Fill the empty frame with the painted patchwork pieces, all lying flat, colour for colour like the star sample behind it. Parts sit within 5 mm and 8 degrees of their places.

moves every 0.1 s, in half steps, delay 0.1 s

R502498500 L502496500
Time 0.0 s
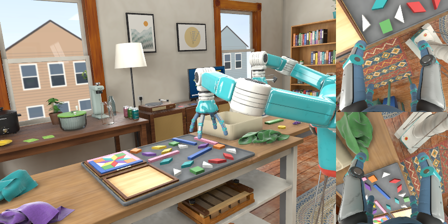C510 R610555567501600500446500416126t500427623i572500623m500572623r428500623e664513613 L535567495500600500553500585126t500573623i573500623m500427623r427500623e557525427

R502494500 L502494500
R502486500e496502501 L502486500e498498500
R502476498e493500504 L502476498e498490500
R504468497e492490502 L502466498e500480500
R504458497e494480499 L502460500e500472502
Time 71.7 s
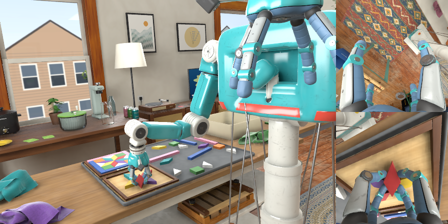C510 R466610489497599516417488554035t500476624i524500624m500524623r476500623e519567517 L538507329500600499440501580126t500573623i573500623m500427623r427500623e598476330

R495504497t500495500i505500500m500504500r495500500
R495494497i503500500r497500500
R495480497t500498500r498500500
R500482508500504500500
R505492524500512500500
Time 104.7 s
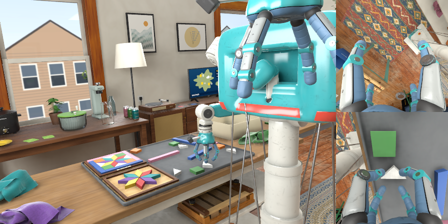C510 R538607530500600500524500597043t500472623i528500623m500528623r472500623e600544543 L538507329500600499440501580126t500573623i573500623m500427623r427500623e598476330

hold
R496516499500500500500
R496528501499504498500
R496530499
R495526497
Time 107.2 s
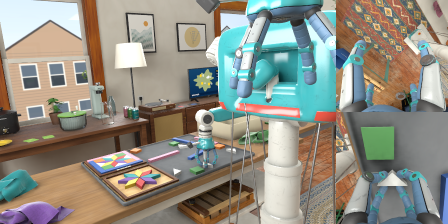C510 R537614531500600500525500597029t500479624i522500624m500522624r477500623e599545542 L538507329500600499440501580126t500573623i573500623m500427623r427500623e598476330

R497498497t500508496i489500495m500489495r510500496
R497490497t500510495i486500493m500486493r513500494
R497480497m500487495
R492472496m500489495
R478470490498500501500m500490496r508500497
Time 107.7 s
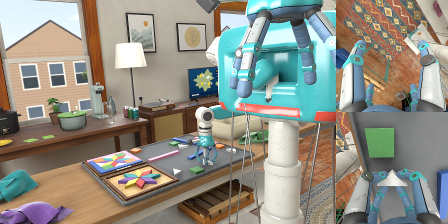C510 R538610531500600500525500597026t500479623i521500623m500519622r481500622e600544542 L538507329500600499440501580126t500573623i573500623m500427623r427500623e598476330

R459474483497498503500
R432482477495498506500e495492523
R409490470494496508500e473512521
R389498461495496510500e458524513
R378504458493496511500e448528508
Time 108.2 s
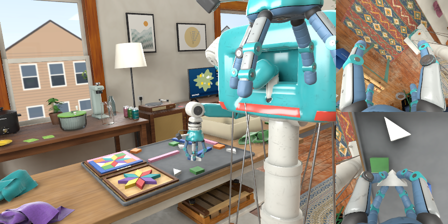C510 R521603525494600496523505597026t500479623i521500623m500519622r480500622e589553543 L538507329500600499440501580126t500573623i573500623m500427623r427500623e598476330

R374506458491496511500e443526505
R374506458492496513500i486499495m501490496r509499497e447520504
R385508460493496513500i486499495m501490496r509499497e459512502
R401512466493498511500i486499495m501490496r508499497e474506504
R427518475494498508500i486498494m501490496r508498497
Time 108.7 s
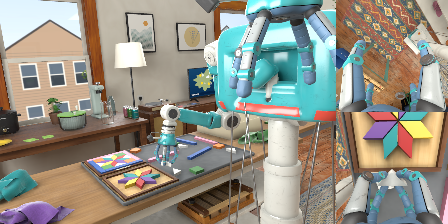C510 R489604514484598489519514597026t500479623i521500623m500519622r481500622e560566540 L538507329500600499439501580126t500573623i573500623m500427623r427500623e598476330

R450520482i486498494m502490496r508498497
R474518489499500503500i486498493m502490496r508498496
R491518497498500501500i486498493m502490496r508498496
Ri486498494m502490496r508498497
R499510498i486498494m502490496r508498497
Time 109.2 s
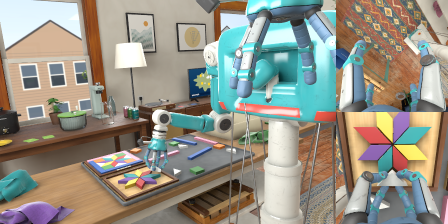C510 R480607512481597487518517597026t500479623i521500623m500519622r481500622e551568537 L538507329500600499439501580126t500573623i573500623m500427623r427500623e598476330

Ri486498494m502491496r508498497
Rt500510495i486498494m502491496r508498497
Ri486498494m502491496r508498497
Ri486498494m502491497r508498497
Ri486498494m502491496r508498497
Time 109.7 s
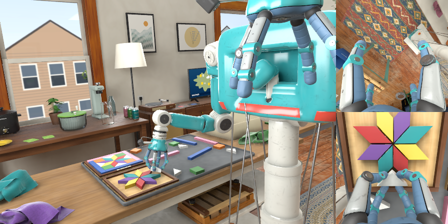C510 R480607511481597487518517597026t500480623i521500623m500519622r480500622e551568537 L538507329500600499440501580126t500573623i573500623m500427623r427500623e598476330

Ri486498494m502491496r508497497
R497506499i486497494m502491496r508497497
R497508499i486497494m502491497r508497497
Ri486497494m503491497r508497497
Ri486497494m503491497r508497497
Ri486497494m503491496r508497497
Ri486497494m503491496r508497497
R497506499500500500500i486497494m503491496r508497497
R496510499501500502500i486497494m503491496r507497497
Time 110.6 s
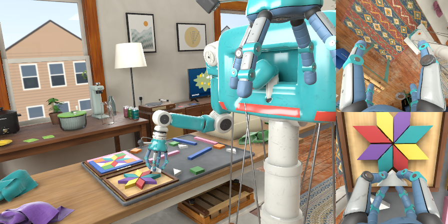C510 R480608511481597487518517597026t500480623i521500623m500519623r480500622e551568537 L538507329500600499440501580126t500573623i573500623m500427623r427500623e598476330

R496514499i486497494m503491496r507497497
R497516499i486497494m503492496r507497497
R497514499i486497494m503492496r507497497
R495512497i486497494m503492497r507497497
R492508496i486497494m503492497r507497497
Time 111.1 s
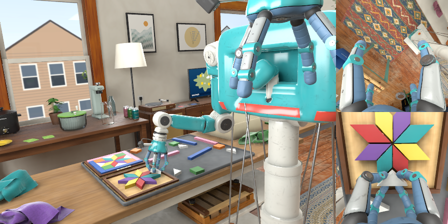C510 R480609512480597487518516597026t500480623i521500623m500519622r480500622e552568537 L538507329500600499440501580126t500573623i573500623m500427623r427500623e598476330

R492508496i486497494m503492497r507497497
Ri486497494m503492497r507497498
Ri486497494m503492497r507497498
Ri486497494m503492497r507497498
Ri485497494m503492497r507496497
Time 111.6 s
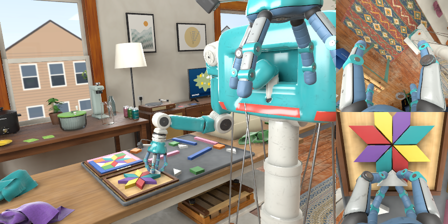C510 R479610511480597487518516597027t500480623i521500623m500520623r480500622e551568536 L538507329500600499440501580126t500573623i573500623m500427623r427500623e598476330

Ri485497494m503492497r507496497
Ri486497494m503492497r507496497e546482540
Ri486496494m504492497r507496497e537474566
R497506499500500500500i486496494m504492497r507496497e528468583
Ri486496494m504492497r507496497e524464589
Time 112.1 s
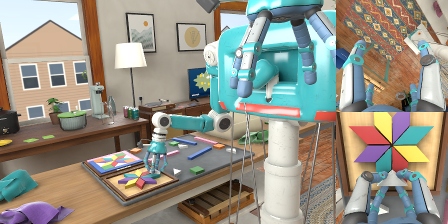C510 R479610511479597487518516597027t500480623i521500623m500520623r480500622e549567540 L538507329500600499440501580126t500573623i573500623m500427623r427500623e598476330

Ri486496494m504492497r506496498e520458590
Ri486496494m504492497r506496498e517454587
Ri486496494m504492497r506496498e514452586
R498508501t500509497i488497495m503493498r506497498e511450582
Rt500504499i495499498m501497499r502499499e522458564
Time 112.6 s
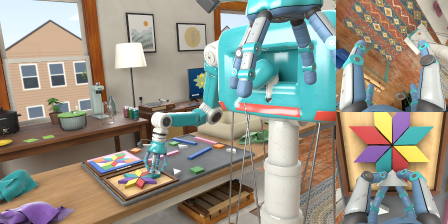C510 R479610511479597487518516597027t500480623i521500623m500520623r480500622e541560556 L538507329500600499440501580126t500573623i573500623m500427623r427500623e598476330

R497508499t500499500i501500500m500501500r499500500
Rt500498500i502500500m500502500r498500500
Rt500497500i503500500m500503500r497500500
Rt500496500i503500500m500504500r496500500
R496502499t500496500i504500500m500506500r495500500
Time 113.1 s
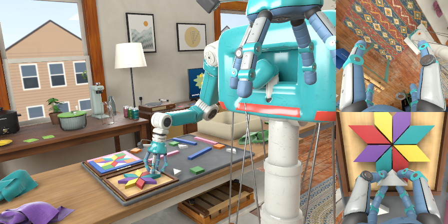C510 R479610511479597487517517597031t500477623i524500623m500522623r478500623e537557561 L538507329500600499440501580126t500573623i573500623m500427623r427500623e598476330

R497490499
R497478499t500498500
R508482506502496499500
R524492516501488497500r499500501
R549498531501476496500e579440578
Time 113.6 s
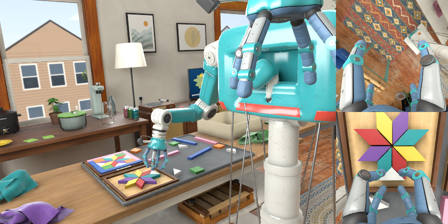C510 R480606512480597487516516597041t500473623i528500623m500527623r473500623e537556562 L538507329500600499440501580126t500573623i573500623m500427623r427500623e598476330

R571500545503464495500r499500500e592420595
R588502554505456494500e604400599
R601504561505450494500e611382595
R608506563506448494500e611368587
R608506563507448496500e602360573
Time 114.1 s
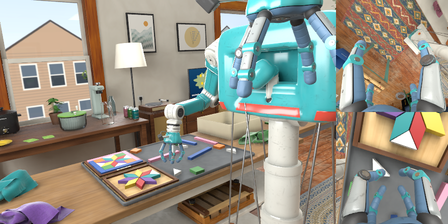C510 R501604525488598485483513598042t500472623i528500623m500528623r472500623e549541579 L538507329500600499440501580126t500573623i573500623m500427623r427500623e598476330

R598506559507450496500e590362560
R590506554505454496500e566362551
R574508544506462498500e497354551
R552506532504474499500e427358542
R534506521501482497500e431394521
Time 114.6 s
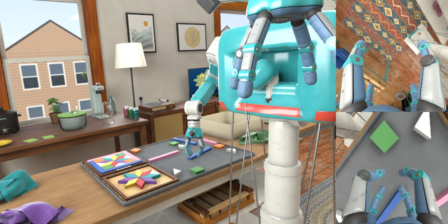C510 R527604540497599488443508582042t500472623i528500623m500528623r472500623e554513593 L538507329500600499440501580126t500573623i573500623m500427623r427500623e598476330

R528506516501484497500e473430508
R528506516502486499500e502448506
R526506517503486501500e510456505
R524506516502484499500e518466503
R536508522504478499500e521466506
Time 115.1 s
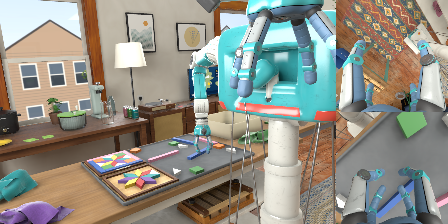C510 R537604546499599490431507572042t500472623i528500623m500528623r472500623e534498595 L538507329500600499440501580126t500573623i573500623m500427623r427500623e598476330

R569508541506464500500e526468504
R594508554507452502500e538474509 Le558486484
R602506558507448502500e555482510
R599510555507450502500e566498511
R589516552506454505500e566514511
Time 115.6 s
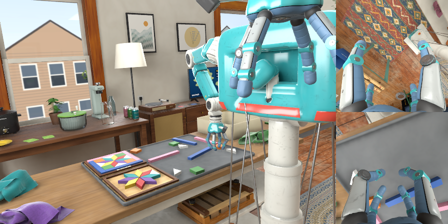C510 R558604559501600496410503543042t500472623i528500623m500528623r472500623e530493595 L538507329500600499440501580126t500573623i573500623m500427623r427500623e598476330

R571520541506462505500e561526508
R548520525503474503500e554528506
R523516512503484501500e544520505
R503512503e537516503
Re533508504
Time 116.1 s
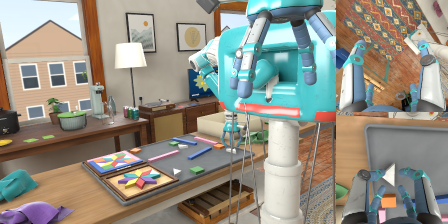C510 R577607570500600499401500514042t500472623i528500623m500528623r472500623e535498595 L538507329500600499440501580126t500573623i573500623m500427623r427500623e598476330

R491506497
hold
R492504494
hold
R490510495
R490520495501504502500
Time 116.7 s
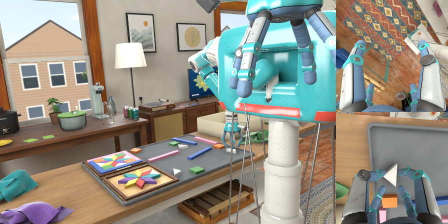C510 R577608571500600500401500513042t500472623i528500623m500528623r472500623e534498595 L538507329500600499440501580126t500573623i573500623m500427623r427500623e598476330

R489528493
R489528493
R490524495500502500500
R492518496
R492512496
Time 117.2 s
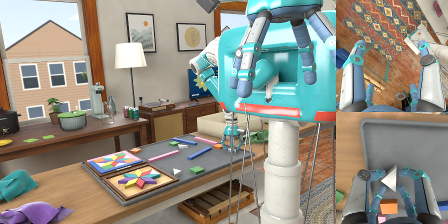C510 R577613571500600500401500515042t500472623i528500623m500528623r472500623e536502595 L538507329500600499440501580126t500573623i573500623m500427623r427500623e598476330

hold
R491506492
hold
hold
hold
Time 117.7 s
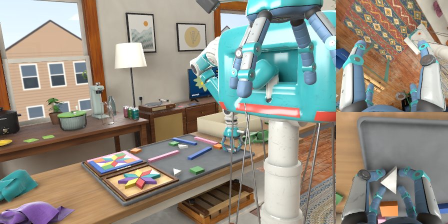C510 R577614571500600500401500515042t500472623i528500623m500528623r472500623e536503595 L538507329500600499440501580126t500573623i573500623m500427623r427500623e598476330

hold
R492502494
R492500494
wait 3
R491506497t500505500i495500500m500495500r504500500
R491508497501500502500
Rt500506500i495500500m500495500r504500500
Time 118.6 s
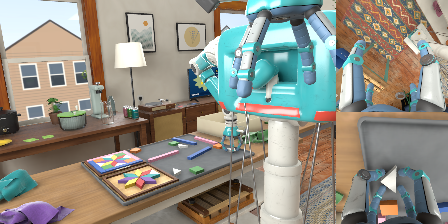C510 R577613571500600500401500515040t500473623i527500623m500527623r473500623e536502595 L538507329500600499440501580126t500573623i573500623m500427623r427500623e598476330

Rt500506500i495500500m500495500r504500500
Rt500506500i495500500m500495500r504500500
Rt500500499i499500500m500495500r504500501
Rt500502499i498500499m500499499r501500500
R492504496t500506497i493500497m500494497r505500497
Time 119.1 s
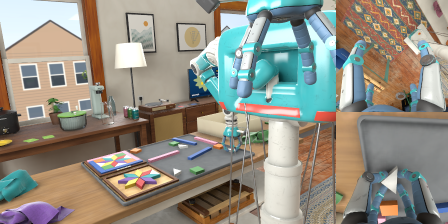C510 R577614571500600500401500515030t500478624i522500624m500521624r478500624e536502595 L538507329500600499440501580126t500573623i573500623m500427623r427500623e598476330

R492498496t500511496i488500495m500490495r510500495
R492490494t500512495i485500494m500486494r513500494e528496504
R492478494t500510496i489500495m500489496r511500496e516490503
R489472493t500508497i492500497m500492497r509500497e511488503
R479476486500500500500m500493498e507490502
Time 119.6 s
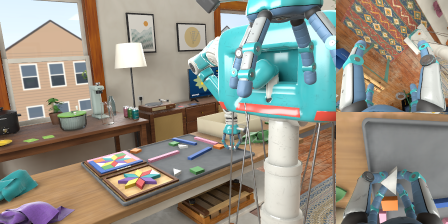C510 R577610571500600500401500515026t500480623i520500623m500519622r478500623e534501595 L538507329500600499440501580126t500573623i573500623m500427623r427500623e598476330

R461484476502500499500
R437486461503502497500i492499497r510499496
R416486447
R399492437503502497500
R389498432505502496500
